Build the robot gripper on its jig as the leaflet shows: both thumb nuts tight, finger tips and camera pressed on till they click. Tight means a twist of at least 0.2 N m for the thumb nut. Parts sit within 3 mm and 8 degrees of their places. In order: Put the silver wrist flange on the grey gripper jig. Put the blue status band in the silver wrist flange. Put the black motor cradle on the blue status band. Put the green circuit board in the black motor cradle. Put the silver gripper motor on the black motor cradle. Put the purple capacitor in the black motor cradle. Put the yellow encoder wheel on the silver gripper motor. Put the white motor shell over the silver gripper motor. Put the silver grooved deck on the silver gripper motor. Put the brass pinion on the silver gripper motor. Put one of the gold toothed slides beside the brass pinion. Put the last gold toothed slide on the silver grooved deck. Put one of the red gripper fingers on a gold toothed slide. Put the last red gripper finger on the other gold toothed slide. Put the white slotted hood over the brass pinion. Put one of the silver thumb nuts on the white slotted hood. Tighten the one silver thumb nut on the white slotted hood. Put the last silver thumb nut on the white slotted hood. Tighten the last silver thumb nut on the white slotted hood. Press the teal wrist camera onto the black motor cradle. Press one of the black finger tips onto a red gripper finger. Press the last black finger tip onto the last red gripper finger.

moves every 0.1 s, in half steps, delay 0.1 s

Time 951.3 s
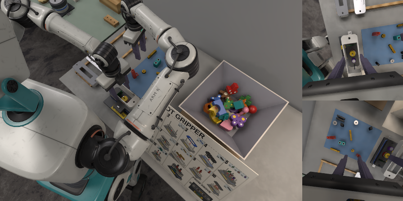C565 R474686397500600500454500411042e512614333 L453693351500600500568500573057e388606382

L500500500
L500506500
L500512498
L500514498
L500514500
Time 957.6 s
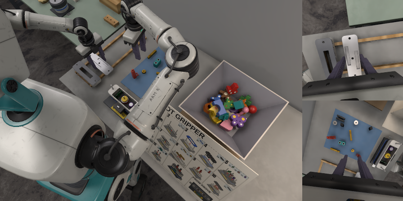C565 R474686397500600500454500411042e512614333 L413721412501600500567500574058e347623393

L500500500500500500490
L500500500500500500490
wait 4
L502484500
L504466496
L514446481
L527436460
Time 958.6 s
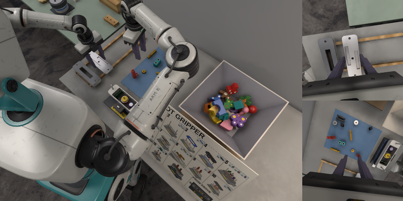C565 R474686397500600500454500411042e512614333 L414715410501600500567499574058e346619392

L536432447
L539432439498502502500
L541434434
L543436434
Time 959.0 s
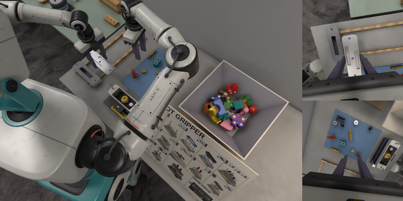C565 R474686397500600500454500411042e512614333 L423700397500600500568500574058e351611391

L543440432e537460489
L544444430e543460486
L548456424
L550468420
